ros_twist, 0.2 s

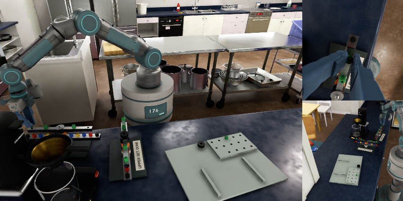R 217 -654 149, 0 0 -100, -94 33 0, 13. Base. Camera 1120 -377 720, -81 29 -52, 34 94 -1

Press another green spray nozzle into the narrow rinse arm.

twist: {linear: {x: -0.001, y: 0.003, z: -0.047}, angular: {x: 0.00, y: 0.00, z: 0.00}}
gripper: {position: 0.000}
cmd_vel: {linear: {x: 0.000, y: 0.000}, angular: {z: 0.00}}
